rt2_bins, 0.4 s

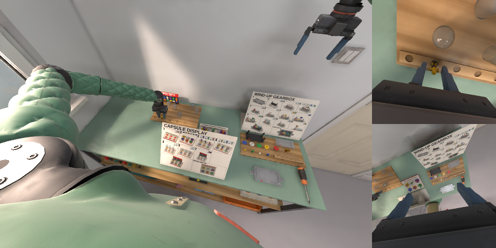R 851 -252 594, 0 0 -100, 0 -100 0, 110. L 698 473 43, 0 0 -100, 15 -99 0, 37. Base. Head 22 52. Camera 136 30 839, 56 23 -79, 37 -93 0

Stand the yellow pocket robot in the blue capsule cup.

0 128 128 128 128 128 128 0 128 128 128 128 127 128 220 128 128 128 128 128
